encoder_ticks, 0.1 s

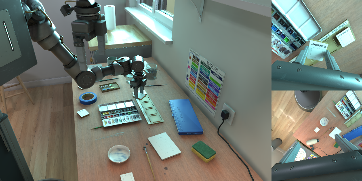R joints 138 -12 -117 89 -51 48 -164, 451 69 527, 0 0 -100, 0 100 0, 110. L joints 19 15 45 76 -30 -98 -34, 446 579 77, 3 4 -100, 28 96 4, 51. Torso joints 854. Base. Camera 755 -464 786, -26 81 -53, 95 30 0
3622,1915,719,3060,1465,2591,183,110,2264,2215,2561,2908,1709,936,1662,51,854,0,0,2048

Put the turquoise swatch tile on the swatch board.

3622,1915,719,3060,1465,2591,183,110,2288,2224,2485,2866,1782,954,1767,41,854,0,0,2048
